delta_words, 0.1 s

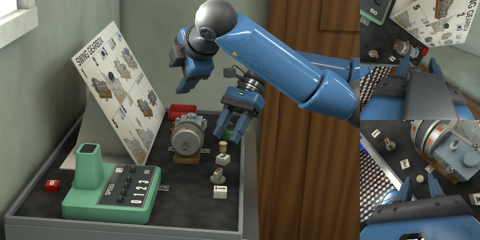R 125 557 1382, -43 75 -50, -76 0 65, 42. L 6 357 1222, -28 67 69, -25 -74 62, 52. Base. Camera 596, 1 35 94, 100 -2 0

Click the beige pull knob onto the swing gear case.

R left 7 down 9 near 8 tipaway 0 L right 0 B500500500
